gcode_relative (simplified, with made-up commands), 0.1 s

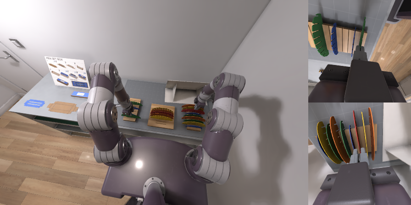R 501 -281 114, -1 0 -100, 100 0 -1, 10. L 360 261 112, 1 1 -100, -100 0 -1, 1. Base. Camera 13 11 873, 54 8 -84, 15 -99 0

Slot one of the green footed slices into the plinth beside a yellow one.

T2 G91 G1 X0.4 Y-21.0 Z6.8 A0.0 B0.0 C0.0 S0.2
